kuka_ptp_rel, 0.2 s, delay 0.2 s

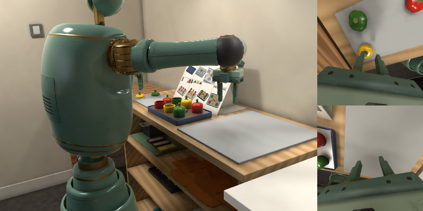R joints 106 61 -97 109 126 -106 62, 477 -306 932, -1 0 -100, 34 -94 0, 51. L joints 87 67 -82 101 117 -105 26, 486 387 878, -1 0 -100, -65 -76 1, 31. Torso joints 262. Base. Camera -380 -1092 1244, 53 80 -27, 82 -57 -6

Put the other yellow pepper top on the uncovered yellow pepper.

R: PTP_REL {A1 0.03, A2 -0.02, A3 -0.01, A4 0.03, A5 0.01, A6 -0.02, A7 0.06}
L: PTP_REL {A1 -0.03, A2 0.02, A3 0.00, A4 -0.12, A5 -0.02, A6 0.06, A7 -0.16}
